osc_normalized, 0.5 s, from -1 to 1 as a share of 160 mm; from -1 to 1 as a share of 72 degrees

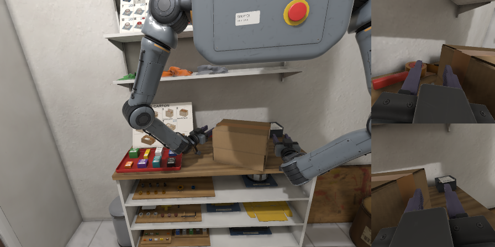R 322 -185 153, 99 2 14, 1 -100 4, 44. L 423 171 152, 81 -57 14, -57 -82 -5, 44. Base. Camera -547 89 545, 92 21 -34, 20 -98 -7

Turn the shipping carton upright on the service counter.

[0.122, 0.108, 0.144, 0.037, 0.157, 0.003, 0.06, 0.028, -0.124, 0.142, 0.037, 0.160, 0.005, 0.06, 0.000, 0.000, 0.000]
